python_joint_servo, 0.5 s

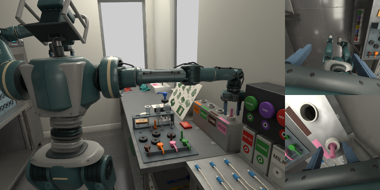R joints 92 90 -104 37 100 -82 -48, 236 -790 203, 0 0 -100, -9 -100 0, 52. L joints 142 41 -102 112 134 -97 70, 322 144 487, 0 0 -100, 0 -100 0, 110. Torso joints 476. Base. Camera -722 -405 595, 96 9 -28, 8 -100 -5
right.servo_j([1.600, 1.564, -1.816, 0.650, 1.742, -1.436, -0.839])
right.gripper.move(0.052)
left.servo_j([2.476, 0.711, -1.778, 1.951, 2.344, -1.699, 1.217])
left.gripper.move(0.110)
torso.move(0.476)
base.move(0.000, 0.000, 0.000)

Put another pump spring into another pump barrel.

right.servo_j([1.723, 1.671, -1.628, 0.930, 1.506, -1.633, -0.680])
left.servo_j([2.476, 0.711, -1.778, 1.950, 2.344, -1.700, 1.217])
